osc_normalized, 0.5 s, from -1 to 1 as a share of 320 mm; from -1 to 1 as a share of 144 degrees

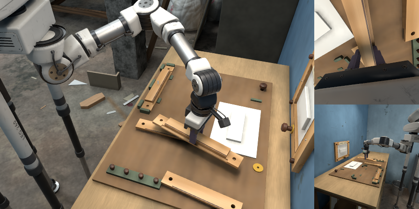R 715 -105 926, -4 1 -100, -50 -87 1, 37. Base. Camera 652 -685 1594, -8 73 -68, 100 9 -2

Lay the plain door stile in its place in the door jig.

[0.057, 0.410, 0.010, -0.009, -0.009, -0.242, 0.55, 0.000, 0.000, 0.000]
